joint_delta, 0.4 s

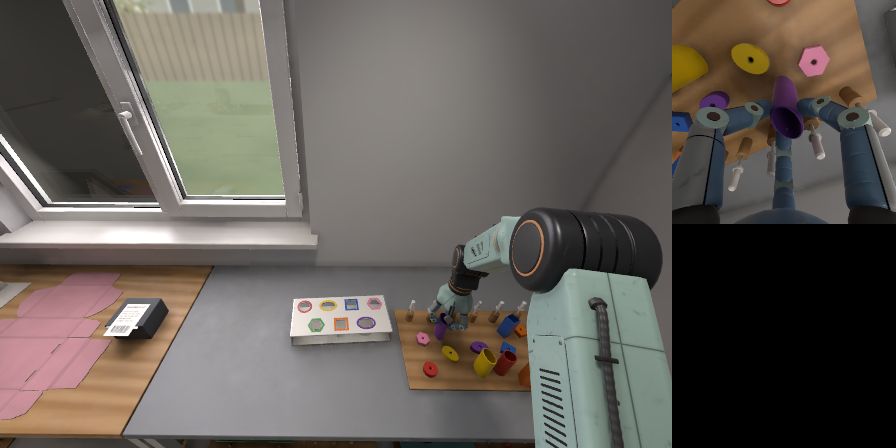R joints 11 44 92 2 40 -42, 532 -105 101, 0 1 -100, 87 49 0, 29, tips 0 -21 146, 20 12 146, -20 11 146. Torso joints 310. Base. Camera 57 213 799, 81 3 -58, 4 -100 0

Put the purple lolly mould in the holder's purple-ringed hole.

R464456512493535691486t500507497i490494496m509496496 B500500500
